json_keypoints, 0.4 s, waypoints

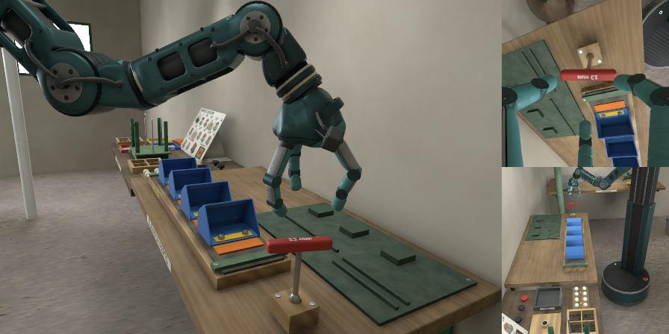R 198 -560 1078, 16 -2 -99, 7 100 -1, 80, tips 0 -48 152, 42 24 152, -41 24 153. Base. Camera -267 -616 1242, 92 29 -26, 31 -95 4
{"arm": {"points": [179.2, -557.3, 1196.1, 194.5, -609.4, 1078.1, 201.2, -510.0, 1077.1], "thumb": [0.0, -48.3, 152.2], "index": [41.8, 24.1, 152.4], "middle": [-41.4, 23.9, 152.7]}, "base": [0.0, 0.0, 0.000]}

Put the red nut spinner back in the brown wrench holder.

{"arm": {"points": [179.2, -558.2, 1201.2, 194.6, -610.1, 1083.1, 201.2, -510.5, 1082.4], "thumb": [0.0, -48.6, 152.2], "index": [42.1, 24.4, 152.4], "middle": [-41.9, 23.8, 152.7]}, "base": [0.1, 0.0, 0.000]}
